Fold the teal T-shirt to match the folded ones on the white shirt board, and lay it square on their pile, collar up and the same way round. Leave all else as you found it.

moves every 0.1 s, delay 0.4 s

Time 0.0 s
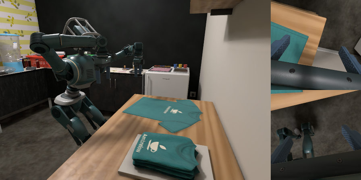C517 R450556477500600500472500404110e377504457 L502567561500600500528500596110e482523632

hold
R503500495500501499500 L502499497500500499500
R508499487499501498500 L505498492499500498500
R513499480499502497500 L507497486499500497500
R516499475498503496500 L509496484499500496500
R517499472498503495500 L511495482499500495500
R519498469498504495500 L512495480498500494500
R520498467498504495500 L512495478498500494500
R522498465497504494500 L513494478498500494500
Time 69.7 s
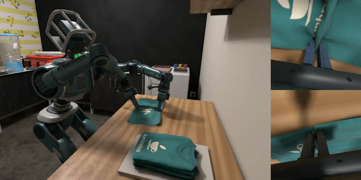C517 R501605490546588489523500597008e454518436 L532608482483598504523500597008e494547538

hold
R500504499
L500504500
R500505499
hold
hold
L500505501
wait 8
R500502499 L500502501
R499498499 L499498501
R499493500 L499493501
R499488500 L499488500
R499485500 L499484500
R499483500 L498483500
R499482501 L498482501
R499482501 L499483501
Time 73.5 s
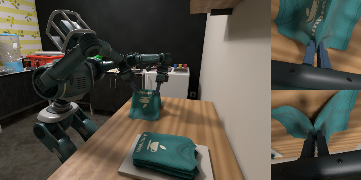C517 R497576491545588490522500598008e445505430 L529579483483598505522499598007e492533540

hold
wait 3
R499498500 L499497500
R499495501 L499494500
R498491501e495494501 L498491500
R498489501 L497489501
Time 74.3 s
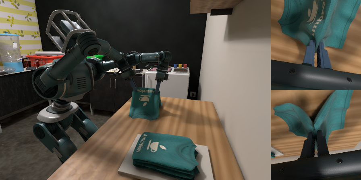C517 R497574491545589490522500598008e445505430 L529578483483598505522499598007e492532540

R498487501 L497487501
R497485501 L498486501
R497485500 L497486501499500500500
R497485500 L496485501
R498485501499499500500 L497485501
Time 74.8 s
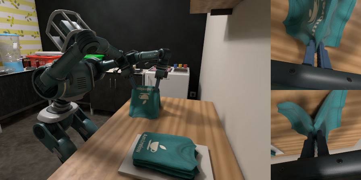C517 R496570491545588490522500598008e443503430 L528573484483598504522499598007e491530540

R498485501 L497485501500499500500
R498485500 L497486501
R497486500 L498486501
R497486500 L498485501499500500500
R498485500499499500500 L498485501499499500500
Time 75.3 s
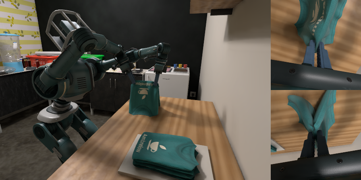C517 R495562492546588489521501598008e441500430 L526565484483598503521500598007e490526540

R498484500 L497485501499499500500
R498484500498498500500 L497484501498498501500
R497483498498497500500 L497483501498497501500
R497483497497497501500 L498483501497497500500
R497483496496496501500 L498484500497497500500
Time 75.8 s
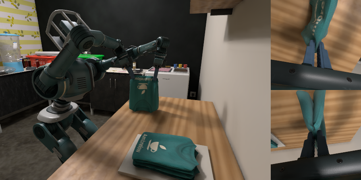C517 R493554492545588489520502598008e438498430 L525557485483598502520502598007e489523540

R498485496496496500500 L498485501496496501500
R498488496496495500500 L498487501496495501500
R498491495497495500500 L499490501496495500500
R499494495497495500500 L500494500497495500500
R500495494497495500500 L500496500497495501500
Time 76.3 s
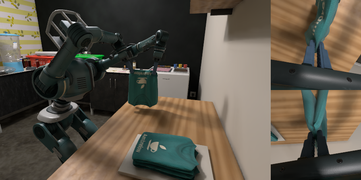C517 R492545490546588487514508599008e436496429 L524549485482598495514507599007e488520541

R500496494497494501500 L500496500497494501500
R500496493497494500500 L500496501497493500500e499496510
R501497492497493500500 L501496500497493500500
R501497492496493500500 L501496500497493500500
R502497491496493500500 L501497499496493500500
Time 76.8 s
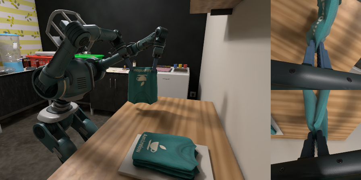C517 R491541487546588486504513599008e434495427 L524545485482598488504513599007e488519545

R502497491497492500500 L501497499496493500500
R502497490497492500500 L502497499497492500500
R502498490497492499500 L501498499497492499500
R502498490497491499500 L501498500497491499500
R503497490497491499500 L501497500497491500500
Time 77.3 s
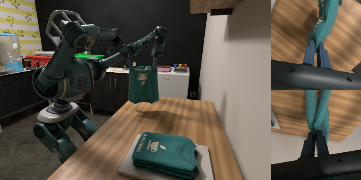C517 R492540483548587487491520598007e433496422 L524543485484597479491519598007e488518550

R504498490497491500500 L501497498497491500500
R504498489497491500500 L502498499497491499500
R504498489497491499500e495502488 L502498499497491499500
R504498489497491499500 L501498499496491499500
R504498490497491499500 L500498499497491499500
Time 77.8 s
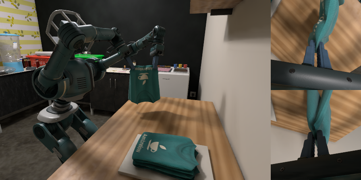C517 R493539477551585490476525594007e432498416 L525542485489595472476524594007e488517555

R505498490498491499500 L501498500497491499500
R505498489498491498500 L501498499497491499500
R505499489497491498500 L501499499497491498500
R505499490497491499500 L501499499497491498500
R505499491497491499500 L500499499497491499500
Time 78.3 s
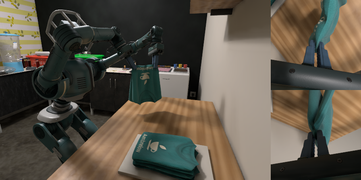C517 R496538472554584494461530587007e430500410 L526541484496594466461530587007e487517560

R506499491498491498500 L500499499497491499500
R506499491498491498500 L500499500497492498500
R506499492498492498500 L501498500497492498500
R505499493497492498500 L501498500498492498500
R505499492497492498500 L500499499498492498500
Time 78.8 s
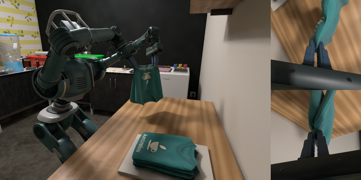C517 R498537467557582500449536578007e429504404 L526540484505592461448536578007e487517565

R506499492498492498500 L499499499498492498500
R506499493498492498500 L500499500497492499500e496495507
R506499493498492498500 L500499500497492498500
R506499493498492498500 L500499499498492498500
R507499493498492497500 L500499499498492498500
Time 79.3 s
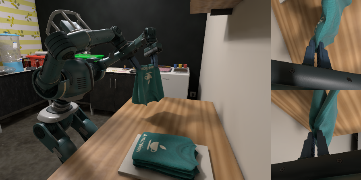C517 R501537462559580505439541568007e428507399 L526540483514590459439541568007e485516569

R507499493498492497500 L500499499498492498500
R507499493498492498500 L500499500498492497500
R507499494498492498500 L500499499498492498500
R507499494498491497500 L500499499498491498500
R507499494499491497500 L499499499498491497500
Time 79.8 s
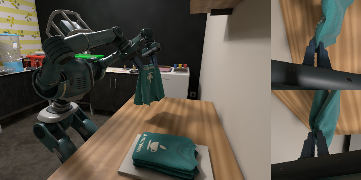C517 R505536459562578510432546556007e427511395 L526539483524587458431546556007e484514572

R507499494499492497500 L499499499498492497500
R508499494499492497500 L500499499499492498500
R508499494499492497500 L500499500499492498500
R507500494498492498500 L499499499499492497500
R507499495498492497500 L499499499498492497500
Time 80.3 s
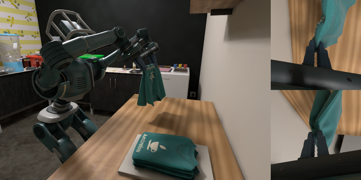C517 R508536455563576518426551544007e427515391 L526539482535584459426551544007e482511573

R508499496499492497500 L500500499498492497500
R508499496499492497500 L500500499499492497500
R507500496499493498500 L499500498499493498500
R507500496500493498500 L500499499499493498500
R505499497500495498500 L500499500500495498500
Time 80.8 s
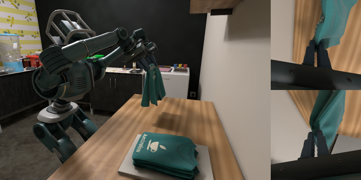C517 R513535452564573525423556531007e427519389 L526538482544582463423556531007e480509573

R504500498500496499500 L500500500500496499500
L499500499
hold
hold
hold
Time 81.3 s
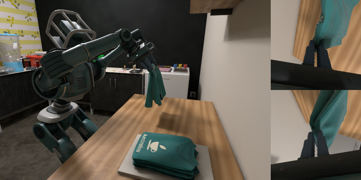C517 R516535451563571531422559522007e428522388 L526538482551580467422559522007e479507572

hold
hold
hold
hold
hold
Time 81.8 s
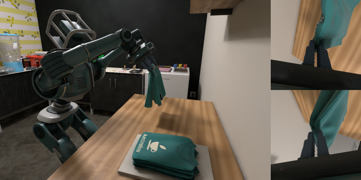C517 R516535451563571532422559522007e428522388 L526538481551580468422559522007e479506571

hold
B500499500
B500496500
L500500500 B500492500
B500488500
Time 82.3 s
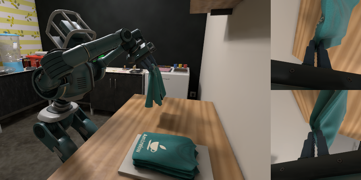C517 R516535451563571532422559522007e428522388 L526538481551580468422559522007e479507571

B499484500
B499480501
B499477501
B499474501
B499471500
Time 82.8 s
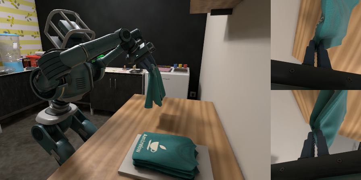C517 R515535446563571532422559522007e427522383 L524538477551580467422559522007e477507567

B499469500
B499467500
B499464501
B499463501
B499462501
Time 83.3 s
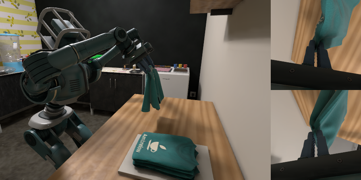C517 R510535433563571532422559522007e422522370 L519538464551580468422559521007e473507554

B499461501
B499460501
B499460500
B499461500
B499462501
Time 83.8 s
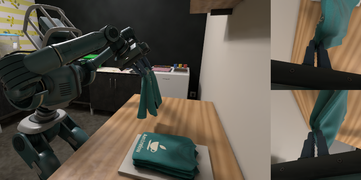C517 R504535415562571532422559521007e416522351 L513538446551580468422559521007e466507535

B499463501
B499464501
B499465500
B499467500
B499470500
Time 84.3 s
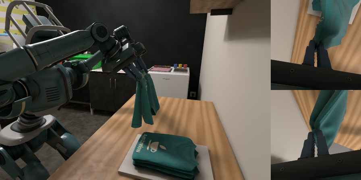C517 R498535395562571532422559521007e410522332 L507538426551580468422559521007e460507515

B499473501
B499476501
B500479501
B500483500
B500486500
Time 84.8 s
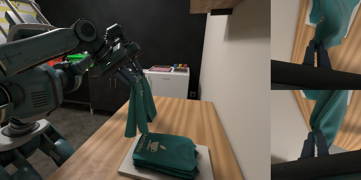C517 R492535379562571532422559521007e405522316 L502538410551580468422559521007e454507500

B499490500
B500494500
hold
hold
hold
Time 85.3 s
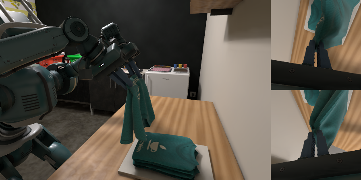C517 R490535371562571532422559521007e403522307 L499538402551580468422559521007e452507491

hold
hold
hold
hold
hold
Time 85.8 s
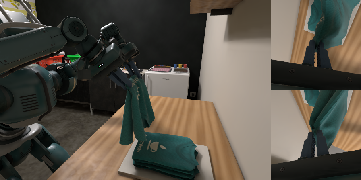C517 R490535371562571532422559521007e403522307 L499538401551580468422559521007e452507491

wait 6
R503500499500500499500 L503500499500500499500
R506500498499500498500 L507500498499500498500
R510500497499500497500 L511500496499500497500
R514500496499500497500 L514499496499500497500
R516500494499500496500 L516499494499500496500
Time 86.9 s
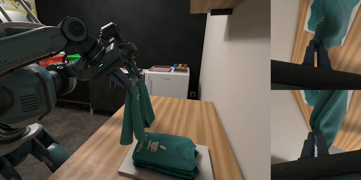C517 R490535370562571532422559521007e403522307 L499538401551580468422559521007e452507491

R517500494499500495500 L518500494499500495500
R518500495499500495500 L518500494499501495500
R518500494499501495500 L519500494498501495500
R518500495499501495500 L519500494498500495500
R518500494498501495500 L518500495499500495500
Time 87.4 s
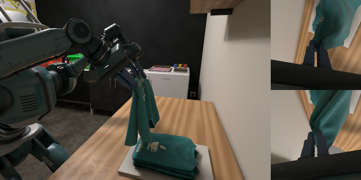C517 R497535368566568531426564520007e405524308 L506538399556576467425564520007e454508488

R518500494498500495500 L518499494499500495500
R518501494499500495500 L518500494498500495500
R518501495499500495500 L518500494498500495500
R518500495499500495500 L518500495498500495500
R518500495499500495500 L519500495498500495500
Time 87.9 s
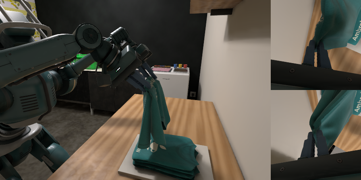C517 R506535365572563528432570519007e408525310 L516538396562570465431570519007e456510485

R518501494499500495500 L519501494499500495500
R518501494498500495500 L518501494499500496500
R518500494498500495500 L518500495499500495500e502502492
R518501495499500496500 L518500495498500495500
R518501495499501495500 L518500494498500495500
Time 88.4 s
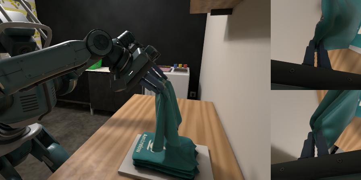C517 R516535362577557528438576518007e412528312 L526539393568563463438576517007e458513481

R518500495499501495500 L519501494499500495500
R519500494498500495500 L520500494499500495500
R520501494499500495500 L520500495498500495500
R520502494499500494500 L520500495498500495500
R519501494498500494500 L519501495498500495500
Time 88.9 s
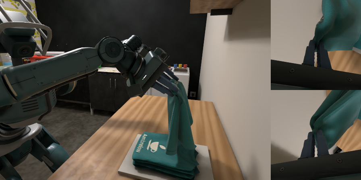C517 R525536359582551526445582516007e416530315 L536539390573557461444582515007e460515476

R518501494498500495500 L519501494499500495500
R518501495499500495500 L519501495499500495500
R518502496499500496500 L518502494498500495500
R517503495499500496500 L517503495498499496500
R516503495499500496500 L516503495499500496500
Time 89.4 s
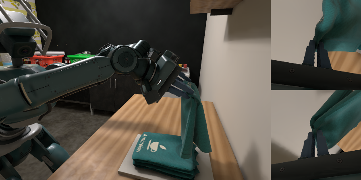C517 R536536356586544524452587513007e421534320 L546539387577549460452587513007e462520471

R515505494 L515503495
R515505496500500498500 L515505495499500498500
R515508496499500498500 L515508496499499498500
R514512496 L515512496
R513514496 L513515496500500499500
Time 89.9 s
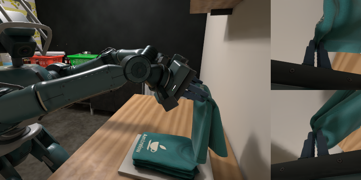C517 R545538353589538524458590512007e426537326 L555541384581543459458590512007e463525464

R510516497500500499500 L510516497
R504514499 L504515499
R498512500 L498512501
R491510502500501500500 L491510503
R485510504500500501500 L486509505500500501500
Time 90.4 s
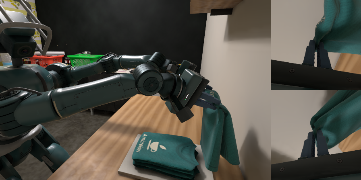C517 R552544351590537524460591511007e430542333 L562547382582541459460591511007e464531457

R482509505501500502500 L482509506501500502500
R481509506501500503500e487493480 L481509506501500502500
R482510506e488494482 L482510505501500502500e499491515
R483510505501500502500 L484510505501500503500
R484510504501499503500 L484510504500500503500
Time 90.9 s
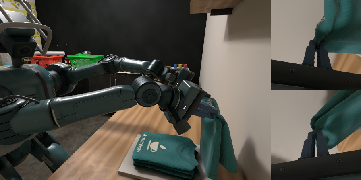C517 R549550352590537524460591511007e426544324 L559553383581541459459591511007e465530464

R484509504500499503500 L484510505500500503500
R485509505500500503500 L485508505501500503500
R487507504501500503500 L487507504501500503500
R490506503 L490506503
R492505502501500502500 L493505502501500502500
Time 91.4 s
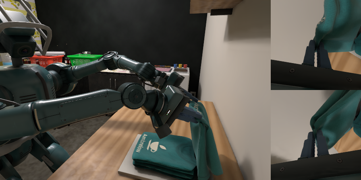C517 R540555355588541524456589512007e420542316 L550558386579545460455589512007e465527472

hold
L499501500
hold
R500500501
hold
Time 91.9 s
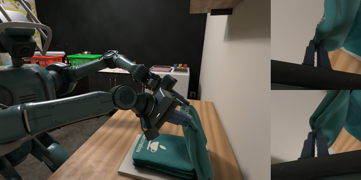C517 R534558356586544525452587514007e418541313 L544561388577549460452587513007e465526475

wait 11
R498501500 L498501501
R496503501 L495503501
R493505502 L493505502
R491507503500500501500 L492506502
R490508502 L490508502500500501500
R489509502500500501500 L489509502
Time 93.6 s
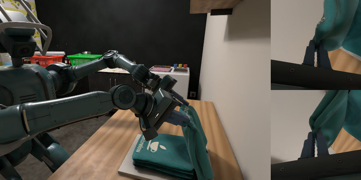C517 R533559357586544525452587514007e417542313 L544562388577550461452586514007e465526475

R488510503500499501500 L489509503500500501500
R489510503500499502500 L489510504500500501500
R489509503 L489510503501500502500
R489509503501500501500 L489510503
R489510503501500501500 L489510503e499498504
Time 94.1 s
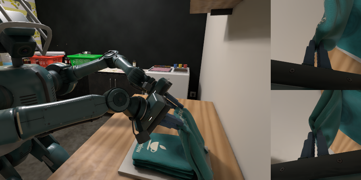C517 R528563358586545525451586514007e414543310 L539566389577550461451586514007e465526478

R489510503500500502500 L489510503500500501500
R489510503500500502500 L490510502500500502500
R490510503 L490510503
R490511503501500501500 L490511503501500502500
R490511503501500502500 L490511503501500502500
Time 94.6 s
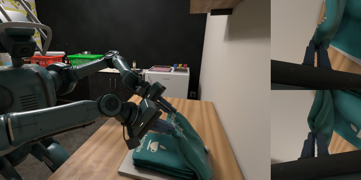C517 R523568360585547525449585514007e412544307 L533571391576552461449585514007e464526481

R490511503500500502500 L491511503
R491512503500500502500e496499497 L491512503500500502500
R491512503501500502500e498501498 L491512503
R491511503501500502500 L490512502501500502500
R490511503500500502500 L491511503501500502500
